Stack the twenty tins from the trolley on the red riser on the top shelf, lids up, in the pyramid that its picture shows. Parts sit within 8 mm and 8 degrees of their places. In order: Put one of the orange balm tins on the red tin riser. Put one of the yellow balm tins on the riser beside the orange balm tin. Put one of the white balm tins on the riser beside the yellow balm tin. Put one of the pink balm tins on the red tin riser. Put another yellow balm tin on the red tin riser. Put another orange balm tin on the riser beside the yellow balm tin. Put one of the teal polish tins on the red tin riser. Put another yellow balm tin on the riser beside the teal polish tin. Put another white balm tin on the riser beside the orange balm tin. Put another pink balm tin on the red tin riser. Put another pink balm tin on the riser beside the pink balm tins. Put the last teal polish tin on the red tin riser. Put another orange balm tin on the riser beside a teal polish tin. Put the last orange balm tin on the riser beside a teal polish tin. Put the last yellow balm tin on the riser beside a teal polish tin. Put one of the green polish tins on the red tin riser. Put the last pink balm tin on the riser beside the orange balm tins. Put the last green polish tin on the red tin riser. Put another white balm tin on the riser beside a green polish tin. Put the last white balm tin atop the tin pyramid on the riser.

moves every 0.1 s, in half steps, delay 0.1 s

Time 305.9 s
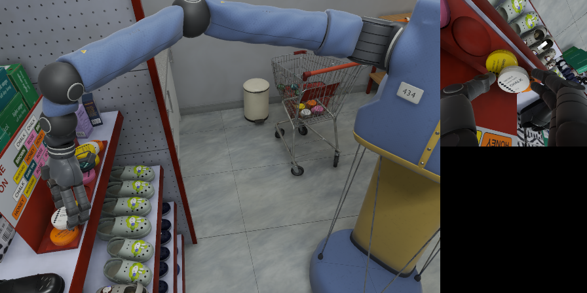C540 R382653377478595476574501433073t500452676i515547678m485547678e472564480

hold
hold
R504478500
R506460500
R520440501
R539432506e507470512
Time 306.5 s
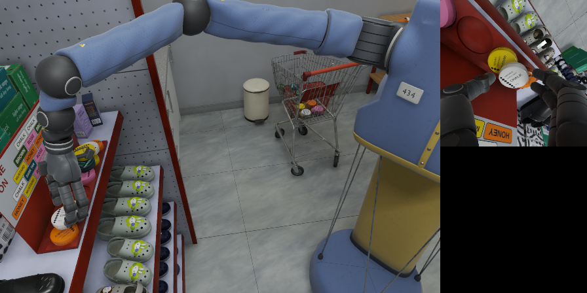C540 R382649377478595476574501433073t500452676i515547678m485547678e473562480

R572440513502500499500e508470538
R599456523504500499500e506478554
R609480541505500496500e506492571
R607498559504500494500e507496579
R599512573504500494500e512486581
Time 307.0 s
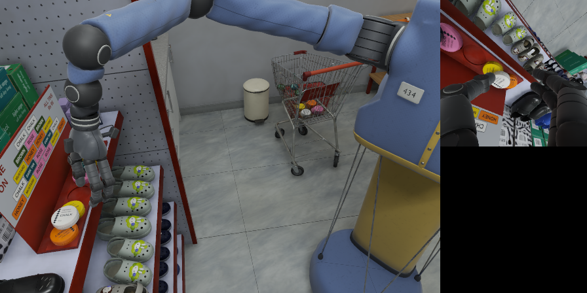C540 R407638385478595479574502433073t500452676i515547678m485547678e476555499

R595518579505498491500e513494583
R592522582505498491500e511512582
R589528585505500491500e511522584
R586528587506500493500e514522580
R584528588508500493500e516524580
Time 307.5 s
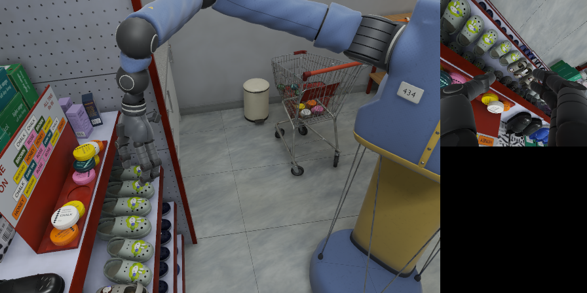C540 R428644404482597481574501433073t500452676i515547678m485547678e480555518

R582528588505500491500e518534583
R580528589505500491500e521532582
R575530589506500493500e527514575
R569526578e529510568
R560522567505500496500
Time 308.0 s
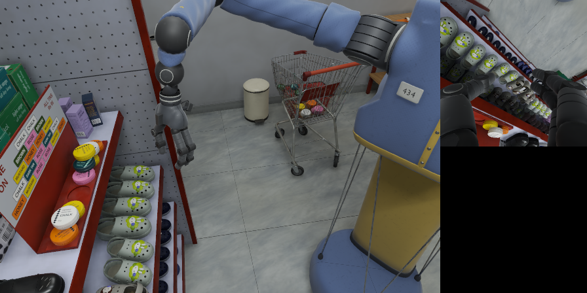C540 R451652429486598486574501433073t500452676i515547678m485547678e488561544

R547518555
R526510528503500497500
R510502509
hold
hold
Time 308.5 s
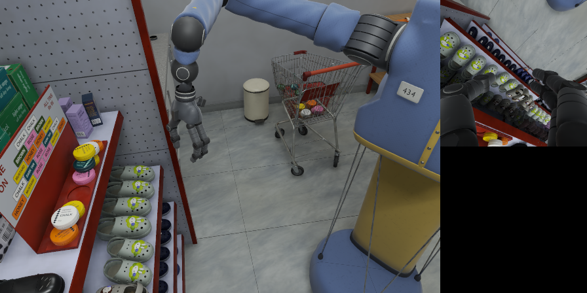C540 R457655436488598487574500433073t500452676i515547678m485547678e491564551

hold
B498498496
B495495488
B491491479
B487487470
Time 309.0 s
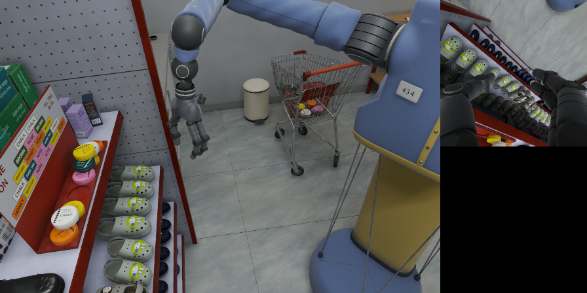C540 R457655445488599488572501431073t500452676i515547678m485547678e495565560

B482484461
B478481452
B475478445
B473476439
R503498497 B470474433
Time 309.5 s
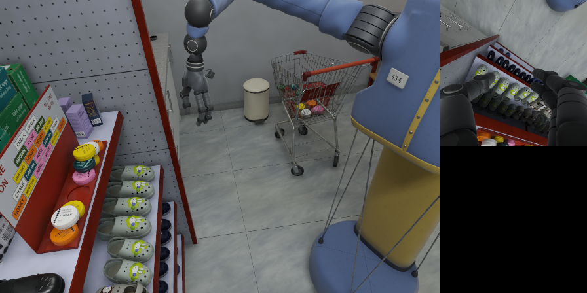C540 R463655499486598490558500419073t500452676i515547678m485547678e521565603

B467471427
B465470423
B464469420
B462468418
B462467417
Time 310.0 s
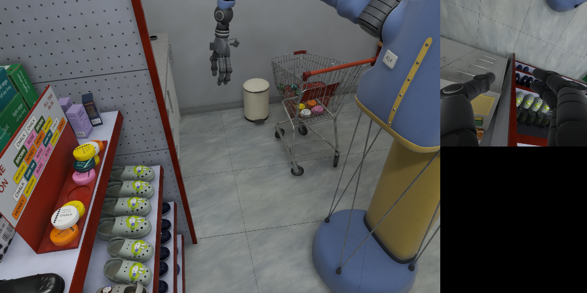C540 R492655576484598494533500406073t500452676i515547678m485547678e577565660

R503496497500500500500 B462467416
B462468417
R503496497 B463469420
B464470422
B467472427
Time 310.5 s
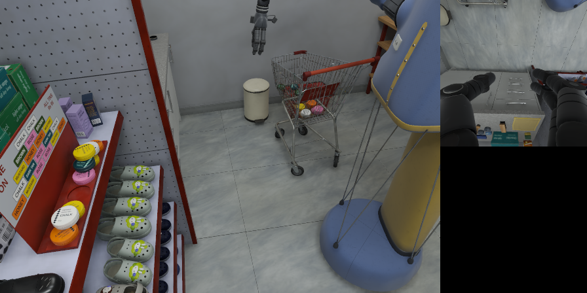C540 R539655640483598499506500400073t500452676i515547678m485547678e636564694

B469473433
B472475438
B476478445
B479481452
B482484460
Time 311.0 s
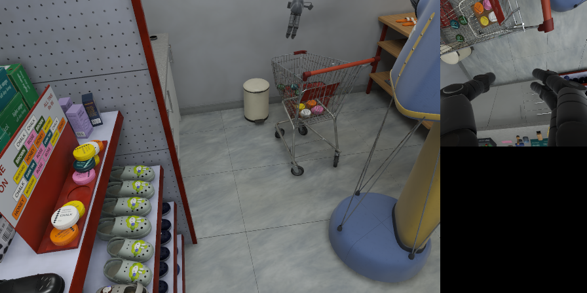C540 R595655685483598503481500402073t500452676i515547678m485547678e710564715

B485487468
B490491478
B494495487
hold
hold
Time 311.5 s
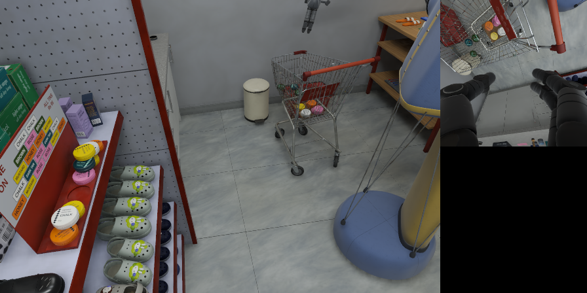C540 R614655695483598504474500403073t500452676i515547678m485547678e730564716

hold
hold
hold
R516518513502492499500t500497500i500503500m500503500
R524542527503480497500
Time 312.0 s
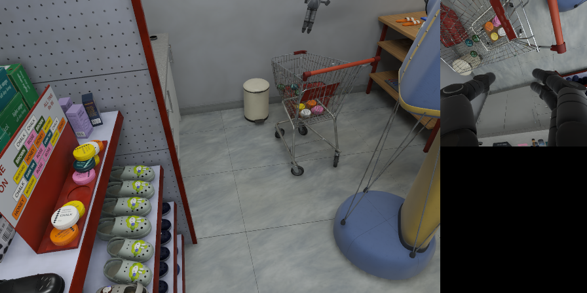C540 R614657696484599505476501403074t500451676i515547678m485548678e732566717

R534566543503470497500
R538578552505462496500
R546590557505456496500e542542503
R545590560507450495500e537540502
R547596559506444493500e531540503
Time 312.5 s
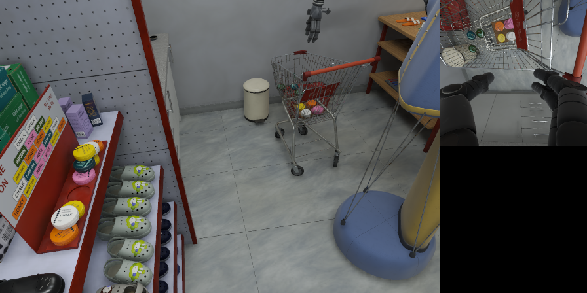C540 R625679710487599502513504401078t500449676i515549678m485550678e741576718

R544598558506442493500
R542598557506440493500
R538596554505440496500
R538596552503438497500e501522502
R537598550503438497500e488518503
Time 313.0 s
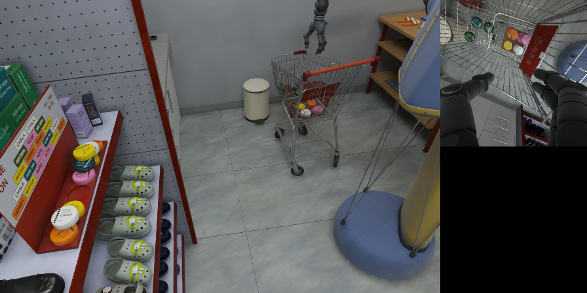C540 R635704724492600499559504420079t500449676i515549678m485550678e744583718

R530598544503438497500e474514504
R527604541502438495500e459516505
R521606537503438497500e448514505
R519612531501438497500
R515614526499438498500
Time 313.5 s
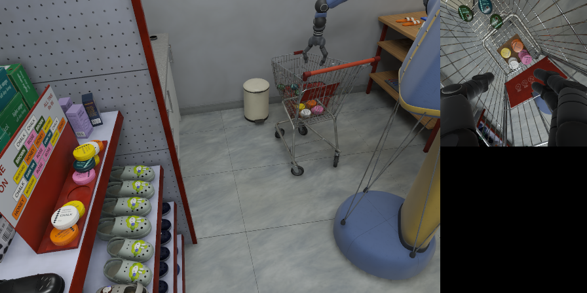C540 R643736736499600496596500471079t500449676i515549678m485550678e732588720

R512616519499440498500
R514618508499442498500e414536499
R517620493499446498500
R520616475498450501500
R527610459498456501500e443554492
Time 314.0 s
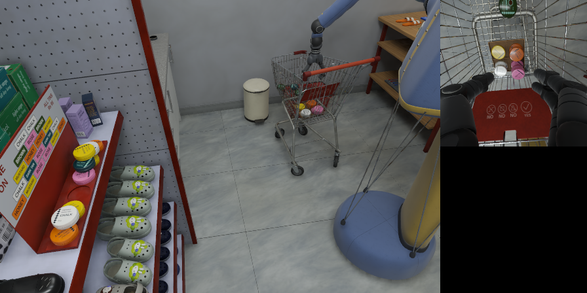C540 R647768737504600493597497522079t500449676i515550678m485550678e711598720

R533606446498468501500e451556491
R532602440499480503500e458560491
R532594445501492502500e470564490
R525582454501498502500
R519568467e486564491
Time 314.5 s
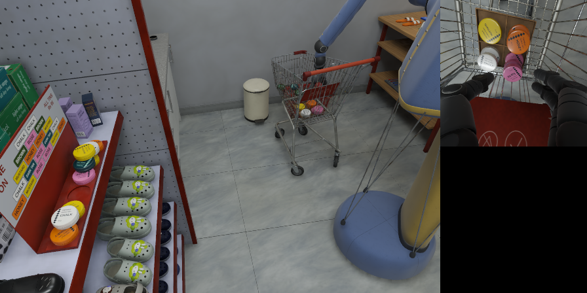C540 R654793725505600493592498538079t500449676i515550678m485550678e703609718

R511552479e499558492
R505526490e502536495
Re501518497
hold
hold
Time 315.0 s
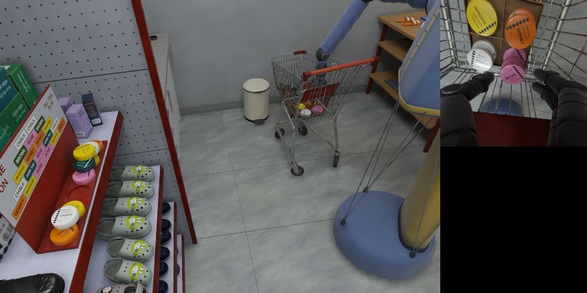C540 R656803722505600493592498538079t500449676i515550678m485550678e702619717

hold
hold
R502496499
R503496501
hold
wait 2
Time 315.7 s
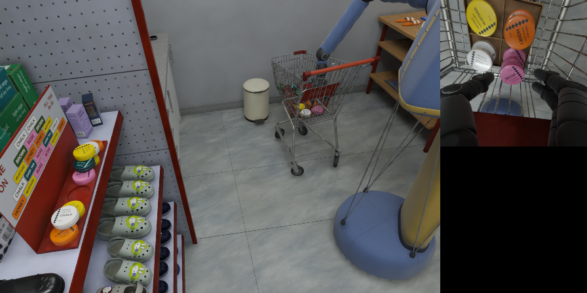C540 R656803722505600493592498538079t500449676i515550678m485550678e703619717

R500512494495500498500e493530494
R497526488491500495500e489548489
R499536487491500495500e492554486
R501536491495500498500e495554487
R504532494e497548488
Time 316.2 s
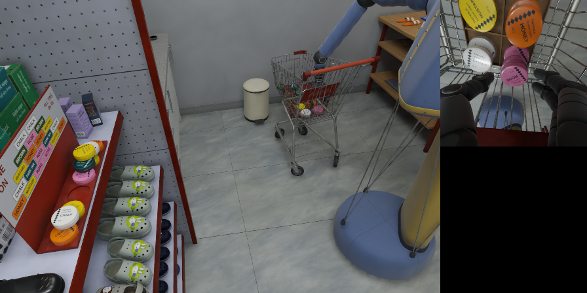C540 R656810720508599487592498538079t500449676i515550678m485550678e702628715

R501524497e498538490
R501510497
R501502497
hold
hold
Rt500504500i500496500m500496500
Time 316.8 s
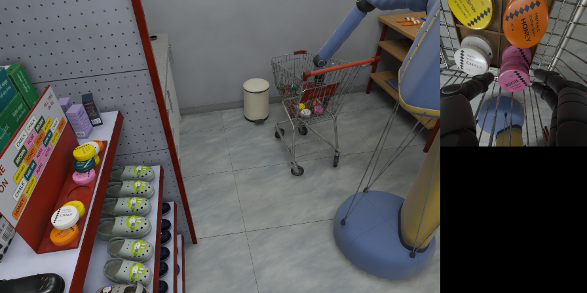C540 R656814720508599487592498538079t500449676i515550678m485550678e702633714

Rt500505500i500495500m500495500
Rt500505500i500495500m500495500
Rt500505500i500495500m500495500
Rt500505500i500495500m500495500
Rt500505500i500495500m500495500
Rt500505500i500495500m500495500
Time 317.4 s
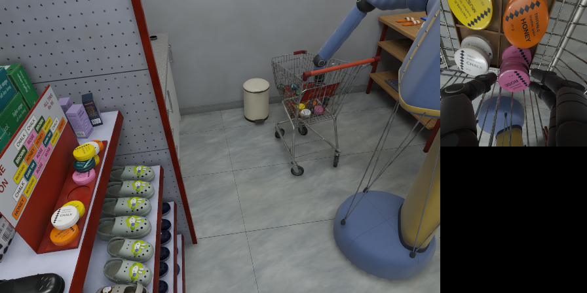C540 R656814720508599487592498538064t500456677i515542678m485543678e702633714

Rt500499500i500495500m500500499
Rt500499500i500495500
Ri500495500
Rt500504500i500499500m500498500
Rt500509499i500497499m500494500
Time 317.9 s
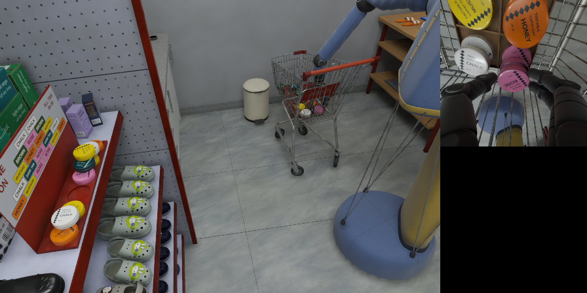C540 R656814720507599487592498538061t500457677i515538678m485542678e702633714

Rt500514497i500493498m500491499
Ri500492498m500491499
R499494498t500513497i500491498m500489498
R500478500t500512498m500489499e511500502
R500458500e520488507
R501436502
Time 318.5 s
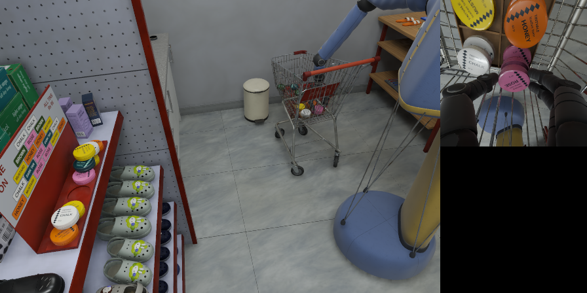C540 R656810721508599488592498538059t500459676i515537678m485542678e705630715

R496416506
R488402524
R476394542
R468394555499506498500
R464394561501512497500
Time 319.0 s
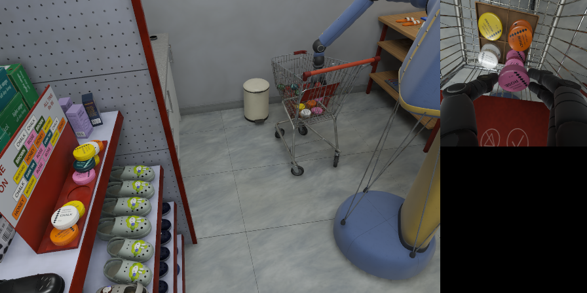C540 R652785729507599488593498537059t500459676i515537678m485542678e714616718

R464390557502524499500
R470388544504536500500e522456506
R478382526504544500500
R482374509505548502500
R488376492503550503500
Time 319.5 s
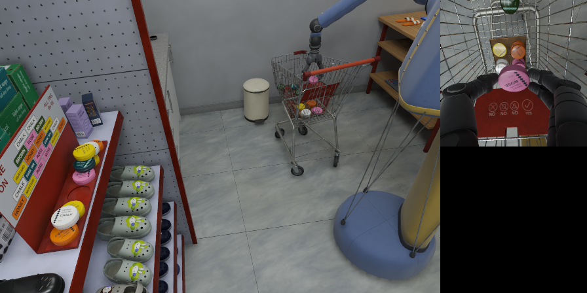C540 R645758739503599490600498509059t500459676i515537678m485542678e722606720

R488374481503552503500
R487376473501556502500
R485376467501558502500e552472495
R482380460499558503500e542476498
R475380454500560504500e536480494
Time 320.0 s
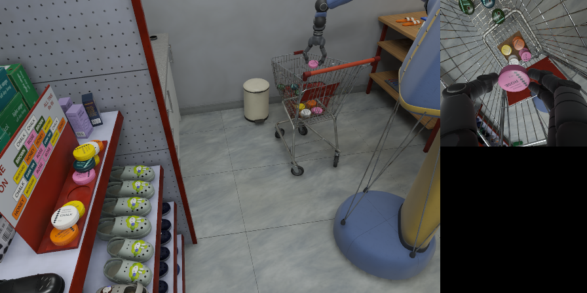C540 R641726734495600493592502460059t500459676i515537678m485542678e741597719

R473388446498560505500
R468388441496560506500
R466392440495558504500
R461392440495558504500
R460396436493554505500
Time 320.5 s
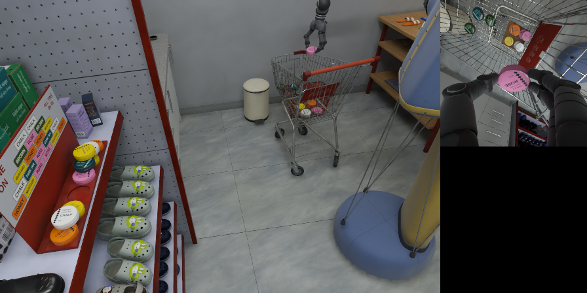C540 R631694719486599498552505415059t500459676i515537678m485542678e749592718

R459396434494552507500e486478501
R459398434494550507500e479470502
R457398433492548507500
R457404435491542506500
R461412440493536505500
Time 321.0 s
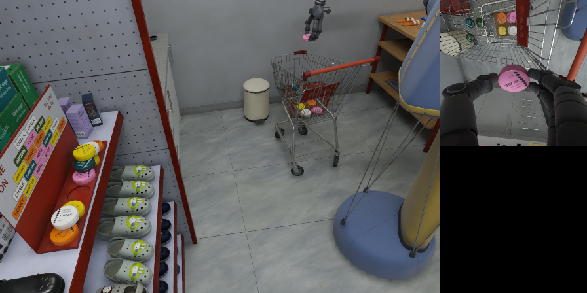C540 R620667703479598501509503400059t500459676i515537678m485542678e743585718

R465426449495530504500e468460500
R475442458494522502500e475454497
R485462474496512501500e486470497
hold
hold
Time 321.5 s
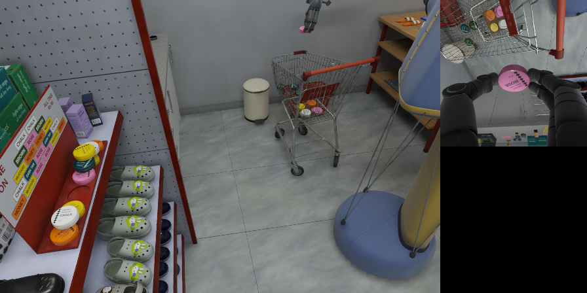C540 R614655695477597502491500400059t500459676i515537678m485542678e736576718

hold
hold
hold
R502496493
R502496493
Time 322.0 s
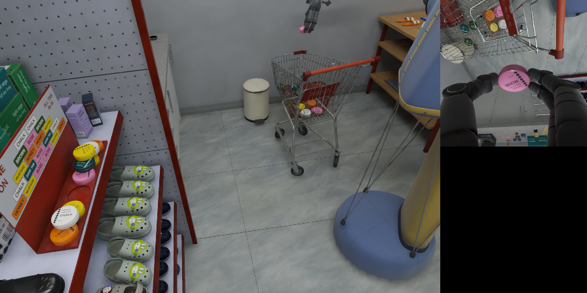C540 R614655695477597502492500400059t500459676i515537678m485542678e736577718

hold
hold
hold
B502502504
B505505512
B510510522
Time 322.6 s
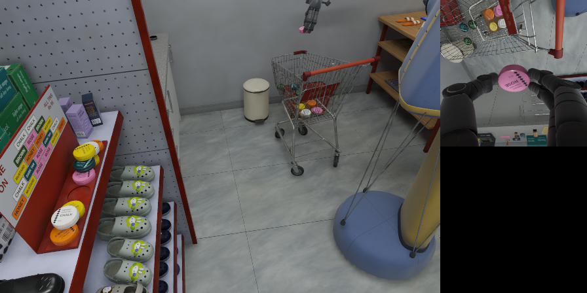C540 R612655694477597501493499400059t500459676i515537678m485542678e735577718

B514514532
B517518540
B520521548
Rm500489498 B524525556
B526528563
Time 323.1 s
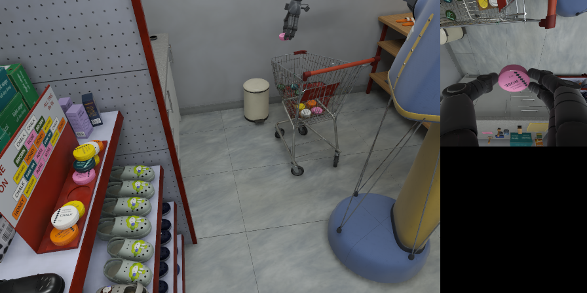C540 R576655672477597498507499400059t500459676i515537678m485542678e699576714

B528531569
B530534574
B532535577
B533537580
B533537582
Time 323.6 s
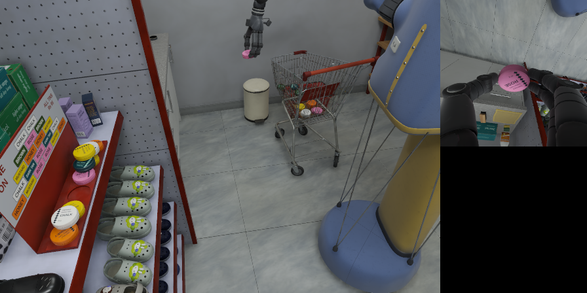C540 R514655611479597491536500407059t500459676i515537678m485542678e614576686

B534538584
B534538582
B533537580
B531535578
B530533574
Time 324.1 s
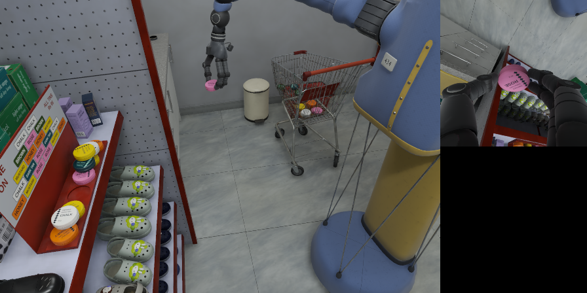C540 R475656542482597486560500420059t500459676i515537678m485542678e557576646

B529532570
B526529562
B523526556
B520522549
B517517541
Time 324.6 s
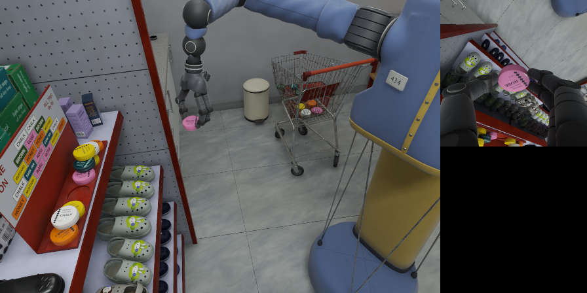C540 R458655470486597482578500438059t500459676i515537678m485542678e507577586

B514513531
B510510522
B505506513
hold
hold
